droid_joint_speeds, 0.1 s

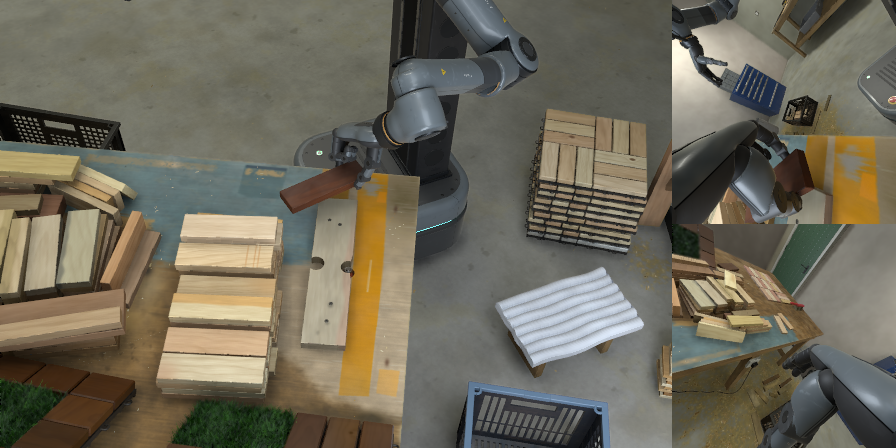R joints 89 39 -57 95 -119 94 -111, 538 52 1015, 0 0 -100, 100 0 0, 96, tips 17 -13 122, 29 106 124, 6 107 125, -18 107 121. L joints -33 38 51 123 97 -91 -84, 316 498 830, 36 7 -93, -37 93 -7, 28, tips 16 -14 123, 26 -73 125, 6 -45 63, -14 -43 57. Torso joints 547. Camera 698 1406 1853, -24 -60 -77, -93 37 0

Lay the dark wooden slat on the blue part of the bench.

[0.00, 0.00, 0.00, 0.00, 0.00, 0.00, 0.00, 0.00, 0.000, 0.000, 0.000, 0.000, 0.000, 0.000, 0.000, 0.000, 0.000, 0.000, 0.000, 0.000, 0.20, 0.20, -0.23, -0.10, 0.22, -0.25, -0.33, 0.86, 0.000, 0.000, 0.000, 0.000, 0.000, 0.000, 0.000, 0.000, 0.000, 0.000, 0.000, 0.000, 0.000]
